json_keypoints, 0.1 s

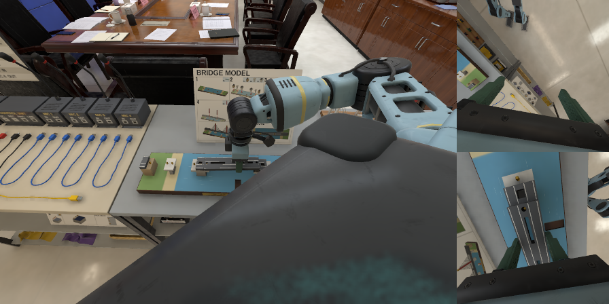R 384 -295 892, -1 -1 -100, -77 64 0, 50. L 358 304 1181, 0 0 -100, 0 100 0, 110. Base. Head -38 51. Camera 124 -46 1392, 50 -39 -78, -61 -79 0
{"right": {"points": [384.8, -293.3, 1011.7, 411.0, -316.9, 891.9, 357.3, -272.7, 891.6]}, "left": {"points": [357.6, 303.4, 1301.1, 357.5, 368.6, 1181.3, 357.8, 238.6, 1181.0]}, "base": [0.0, 0.0, 0.000], "head": [-0.661, 0.891]}

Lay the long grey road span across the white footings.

{"right": {"points": [384.5, -295.8, 1008.7, 407.4, -315.0, 888.8, 361.1, -277.5, 888.7]}, "left": {"points": [357.9, 303.2, 1301.3, 357.8, 368.5, 1181.4, 358.1, 238.5, 1181.1]}}
